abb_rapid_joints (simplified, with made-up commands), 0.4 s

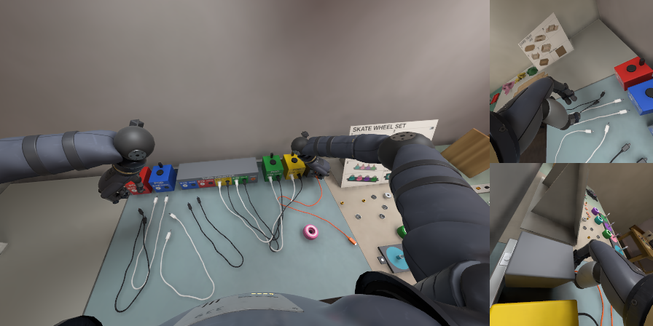R joints 78 36 -118 68 -111 89 -27, 540 -405 47, 3 -10 -99, -37 -93 8, 4, tips 10 39 123, 25 56 126, 5 60 126, -10 43 56, -22 42 51. L joints 99 51 -108 122 -100 114 -10, 414 300 246, 6 1 -100, 17 -99 0, 24, tips 15 -27 124, 23 -66 125, 6 -67 125, -10 -40 66, -21 -39 60. Torso joints 773. Base. Head -7 50. Camera 119 -9 680, 64 -8 -76, -12 -99 0
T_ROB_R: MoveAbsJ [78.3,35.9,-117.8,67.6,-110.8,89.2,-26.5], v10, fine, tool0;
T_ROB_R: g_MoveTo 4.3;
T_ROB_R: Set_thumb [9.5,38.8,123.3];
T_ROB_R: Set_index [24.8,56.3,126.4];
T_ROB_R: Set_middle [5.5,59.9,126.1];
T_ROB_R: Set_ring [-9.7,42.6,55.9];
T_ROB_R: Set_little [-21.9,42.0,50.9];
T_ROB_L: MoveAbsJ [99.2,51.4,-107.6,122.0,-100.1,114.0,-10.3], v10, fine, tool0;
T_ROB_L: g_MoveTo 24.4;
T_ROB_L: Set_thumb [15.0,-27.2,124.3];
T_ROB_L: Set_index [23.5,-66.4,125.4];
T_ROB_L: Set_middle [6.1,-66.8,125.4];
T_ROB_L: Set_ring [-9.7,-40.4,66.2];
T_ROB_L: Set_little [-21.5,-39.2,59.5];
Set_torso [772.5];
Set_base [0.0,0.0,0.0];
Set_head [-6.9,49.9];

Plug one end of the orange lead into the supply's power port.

T_ROB_R: MoveAbsJ [77.6,32.2,-116.5,60.5,-109.1,89.2,-29.0], v80, fine, tool0;
T_ROB_R: g_MoveTo 0.0;
T_ROB_R: Set_thumb [16.5,52.5,118.3];
T_ROB_R: Set_index [21.9,45.3,122.2];
T_ROB_R: Set_middle [5.4,47.8,121.1];
T_ROB_R: Set_ring [-9.9,42.0,56.1];
T_ROB_R: Set_little [-21.3,41.1,51.2];
T_ROB_L: MoveAbsJ [99.2,51.5,-107.6,122.1,-100.1,114.0,-10.4], v10, fine, tool0;
T_ROB_L: g_MoveTo 24.6;
T_ROB_L: Set_thumb [15.1,-27.0,124.4];
T_ROB_L: Set_index [23.9,-66.5,125.4];
T_ROB_L: Set_middle [6.3,-66.6,125.4];
T_ROB_L: Set_ring [-10.2,-40.4,66.2];
T_ROB_L: Set_little [-21.1,-38.5,59.6];
Set_base [0.1,0.0,0.0];
